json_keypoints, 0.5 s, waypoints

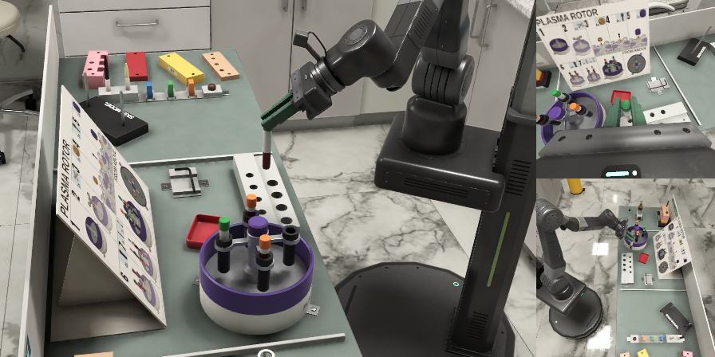R 327 487 255, 70 26 -67, 35 -94 1, 16. Base. Camera -34 1623 932, 25 -79 -56, -95 -32 4
{"arm": {"points": [243.0, 455.5, 335.4, 320.2, 503.6, 255.0, 333.1, 469.5, 255.2]}, "base": [0.0, 0.0, 0.000]}

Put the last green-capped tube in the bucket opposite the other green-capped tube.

{"arm": {"points": [156.1, 591.7, 369.0, 225.5, 650.6, 289.1, 242.1, 621.5, 289.0]}, "base": [-0.2, 0.0, 0.000]}
